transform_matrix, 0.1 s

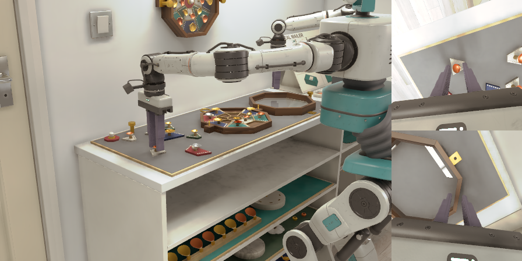R 569 -263 74, 0 0 -100, 75 -66 0, 27. L 444 544 38, 0 0 -100, 99 -14 0, 32. Base. Camera -614 1419 550, 67 -67 -32, -71 -71 -1
right matrix: 0.662 0.749 0.001 0.569 0.749 -0.662 0.002 -0.263 0.002 0.000 -1.000 0.074; gripper: 0.027
left matrix: 0.142 0.990 -0.003 0.444 0.990 -0.142 -0.002 0.544 -0.002 -0.002 -1.000 0.038; gripper: 0.032
base: 0.000 0.000 0.000

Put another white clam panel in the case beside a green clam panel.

left matrix: 0.135 0.991 -0.002 0.444 0.991 -0.135 -0.002 0.544 -0.002 -0.001 -1.000 0.033; gripper: 0.015
